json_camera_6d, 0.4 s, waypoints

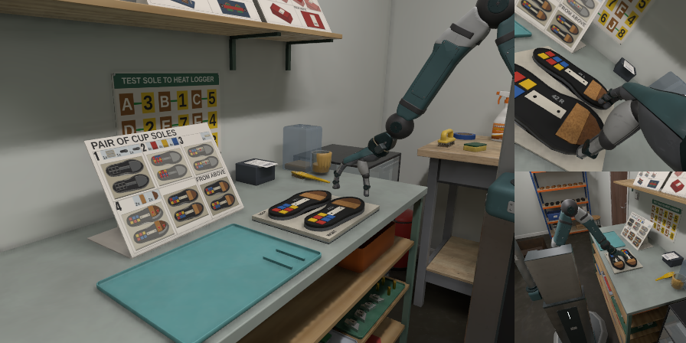R 290 52 1176, -9 98 19, -73 -19 66, 88, tips 16 -4 124, 24 99 125, 7 98 126. Base. Camera 422, 0 -97 -25
{"arm": {"position": [0.290, 0.052, 1.176], "rotation": [-0.680, 0.079, -0.729, -0.728, -0.193, 0.658], "gripper": 0.088, "thumb": [0.016, -0.004, 0.124], "index": [0.024, 0.099, 0.125], "middle": [0.007, 0.098, 0.126]}, "base": [0.000, 0.000, 0.000]}

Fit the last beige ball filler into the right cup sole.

{"arm": {"position": [0.302, 0.020, 1.165], "rotation": [-0.652, 0.127, -0.747, -0.756, -0.183, 0.629], "gripper": 0.096, "thumb": [0.016, -0.009, 0.124], "index": [0.024, 0.102, 0.126], "middle": [0.007, 0.102, 0.126]}, "base": [0.000, 0.000, 0.000]}
